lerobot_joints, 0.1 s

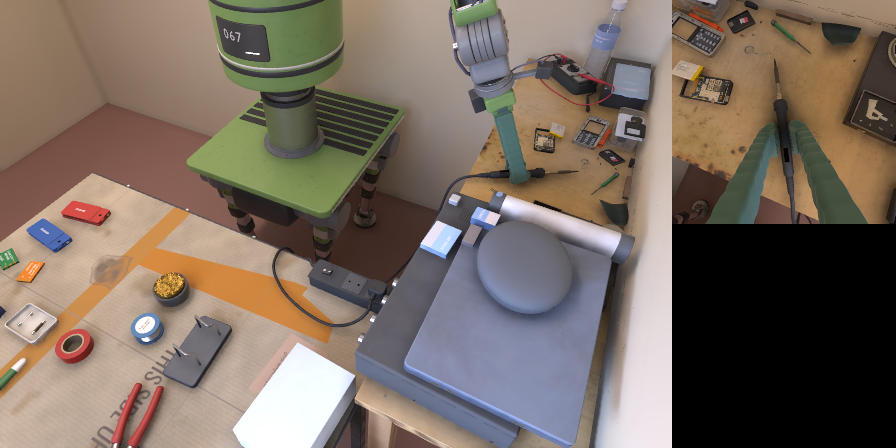R joints -72 63 89 60 20 79, 192 688 129, -19 36 -91, 88 47 0, 15. Torso joints 43. Camera 1035 729 783, -59 -35 -73, -47 88 -4
{"j1.pos": -72.3, "j2.pos": 63.4, "j3.pos": 89.1, "j4.pos": 59.5, "j5.pos": 19.8, "j6.pos": 78.9, "grip.pos": 11, "t1.pos": 42.8}

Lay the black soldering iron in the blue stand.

{"j1.pos": -72.3, "j2.pos": 62.6, "j3.pos": 89.6, "j4.pos": 58.8, "j5.pos": 20.0, "j6.pos": 79.7, "grip.pos": 0, "t1.pos": 42.8}
